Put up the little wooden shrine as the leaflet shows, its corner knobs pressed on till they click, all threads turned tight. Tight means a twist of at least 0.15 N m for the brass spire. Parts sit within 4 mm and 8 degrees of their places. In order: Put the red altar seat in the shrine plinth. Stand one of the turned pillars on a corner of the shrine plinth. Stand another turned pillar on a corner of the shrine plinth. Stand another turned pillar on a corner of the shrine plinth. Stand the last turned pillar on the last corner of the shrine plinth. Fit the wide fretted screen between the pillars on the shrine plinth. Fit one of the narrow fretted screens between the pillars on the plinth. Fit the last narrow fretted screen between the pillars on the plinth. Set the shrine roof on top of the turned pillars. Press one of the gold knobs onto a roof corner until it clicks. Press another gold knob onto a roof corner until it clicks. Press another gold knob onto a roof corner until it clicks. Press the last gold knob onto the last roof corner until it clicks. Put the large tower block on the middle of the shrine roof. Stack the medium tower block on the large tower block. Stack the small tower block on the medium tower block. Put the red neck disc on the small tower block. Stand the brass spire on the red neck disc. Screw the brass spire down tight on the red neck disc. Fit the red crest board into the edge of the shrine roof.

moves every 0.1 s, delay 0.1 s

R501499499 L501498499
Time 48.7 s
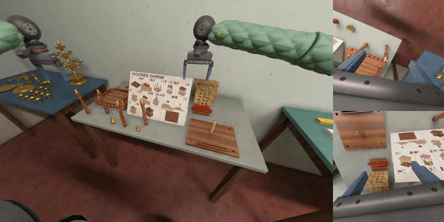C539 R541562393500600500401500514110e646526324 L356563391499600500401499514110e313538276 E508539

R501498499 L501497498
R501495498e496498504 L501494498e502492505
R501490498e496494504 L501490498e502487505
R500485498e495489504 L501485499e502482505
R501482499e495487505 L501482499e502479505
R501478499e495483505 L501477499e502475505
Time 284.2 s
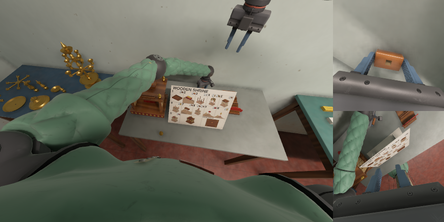C559 R571569365500600500585500447036e672517291 L582702425500600500406500466061e484590364 E509559

L499498499501500500490
L499498499500500500490
L499498498500500500490
hold
hold
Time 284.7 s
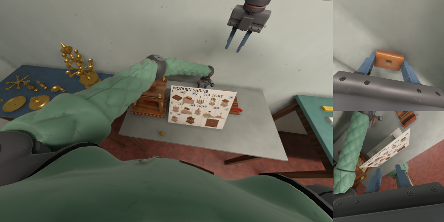C559 R571569365500600500585500447036e672517291 L582702424500600500406500466061e484590364 E509559

L498498499
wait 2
L499490499
L498480499e508494500
L496463498500501500500e498481507
L491451497500502500500e490474512
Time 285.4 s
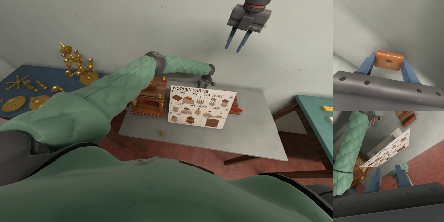C559 R571568365500600500585500447036e672517291 L581694424500600501406500467061e481583367 E509559

L485444495500503500500e479470513
L480444493499504500500e474470512
L475446491499504500500e472471512
L471448490499504500500e468470510
L467448489500504500500e464469509
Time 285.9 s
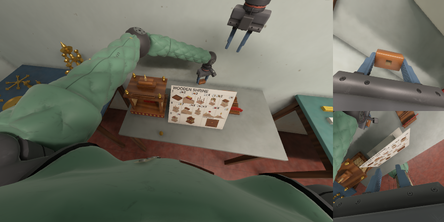C559 R571569365500600500585500447036e672517291 L571667421500600501404500473061e462562375 E509559

L465451488499505500500e465474507
L462454487499505500500e463477505
L459454488499505500500e460476503
Re499502504 L458457487500505500500e461476500
L457459486500505501500e460477498
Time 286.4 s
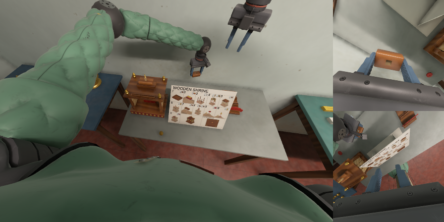C559 R571568365500600500585500447036e673517291 L554646416501600501402501481061e442548378 E509559

L454460485500505501500e457479496
L453460485499505500500e456480494
L453463485499505500500e456482492
L453466485499506500500e459486491
L451466485500506501500e455485488
